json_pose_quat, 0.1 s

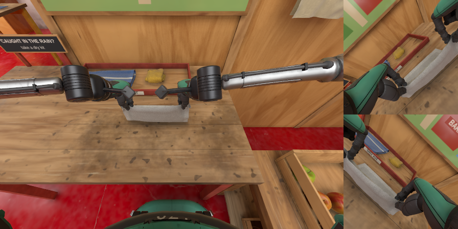R 466 -41 951, 9 2 -100, 98 19 9, 1, tips 15 35 125, 24 49 125, 6 52 126, -11 43 56, -22 42 51. L 462 163 950, 7 -2 -100, -98 18 -7, 0, tips 15 -35 125, 24 -49 125, 6 -53 126, -10 -43 56, -22 -42 51. Base. Head 0 46. Camera 122 0 1317, 62 0 -78, 0 -100 0
{"right": {"position": [0.466, -0.041, 0.951], "rotation": [0.027, 0.637, 0.770, 0.038], "gripper": 0.001, "thumb": [0.015, 0.035, 0.125], "index": [0.024, 0.049, 0.125], "middle": [0.006, 0.052, 0.126], "ring": [-0.011, 0.043, 0.056], "little": [-0.022, 0.042, 0.051]}, "left": {"position": [0.462, 0.163, 0.950], "rotation": [0.021, -0.638, 0.769, -0.031], "gripper": 0.000, "thumb": [0.015, -0.035, 0.125], "index": [0.024, -0.049, 0.125], "middle": [0.006, -0.053, 0.126], "ring": [-0.010, -0.043, 0.056], "little": [-0.022, -0.042, 0.051]}, "base": [0.000, 0.000, 0.000], "head": [0.001, 0.800]}

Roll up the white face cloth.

{"right": {"position": [0.429, -0.041, 0.912], "rotation": [0.026, 0.636, 0.770, 0.035], "gripper": 0.000, "thumb": [0.021, 0.080, 0.099], "index": [0.016, 0.027, 0.113], "middle": [0.004, 0.032, 0.112], "little": [-0.021, 0.041, 0.052]}, "left": {"position": [0.424, 0.163, 0.912], "rotation": [0.018, -0.638, 0.769, -0.028], "thumb": [0.022, -0.079, 0.100], "index": [0.017, -0.028, 0.114], "middle": [0.004, -0.032, 0.113], "little": [-0.021, -0.041, 0.051]}}
